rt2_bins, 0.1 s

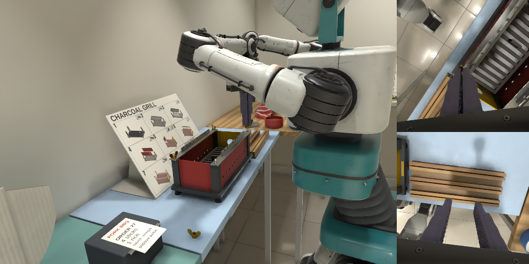R 435 -327 1057, 0 0 -100, 14 -99 0, 41. L 348 -93 1025, -1 1 -100, 63 78 0, 2. Base. Camera -52 764 1279, 56 -78 -29, -82 -56 -8

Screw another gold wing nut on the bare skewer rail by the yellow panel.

0 128 128 128 128 128 128 174 129 120 128 128 128 124 255 128 128 128
